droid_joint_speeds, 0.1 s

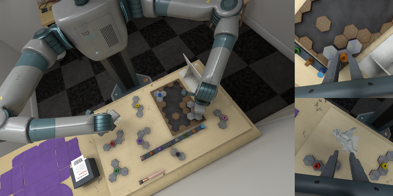R joints 102 31 -117 108 -71 81 46, 487 -177 956, -31 -15 -94, -42 91 0, 34. L joints 97 43 -117 95 94 -68 -78, 633 299 900, 0 0 -100, -80 60 0, 24. Torso joints 745. Base. Camera 778 36 1700, -40 5 -91, 43 89 -14

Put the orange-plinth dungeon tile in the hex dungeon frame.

[0.00, 0.00, 0.00, 0.00, 0.00, 0.00, 0.00, 0.73, 0.00, 0.00, 0.00, 0.00, 0.00, 0.00, 0.00, 1.00, 0.000, 0.000, 0.000, 0.00]
